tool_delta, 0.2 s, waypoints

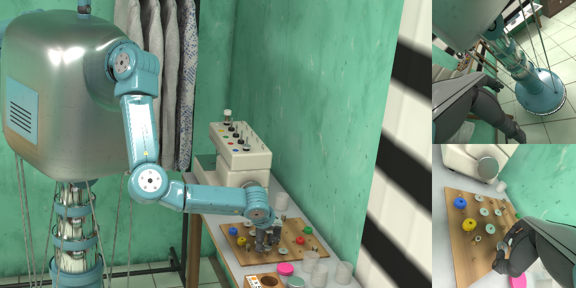R 206 962 1506, 1 100 0, 63 -1 78, 11, tips 18 28 106, 18 65 108, 7 44 68. L -458 924 1982, -7 100 6, -62 -9 78, 96, tips 15 12 123, 21 -106 124, 4 -106 125. Base. Camera 1752, 3 40 92, 100 -6 0

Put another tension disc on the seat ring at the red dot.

R497522466500500500497t499501499i501496499m500500498 L500500500 B500500500
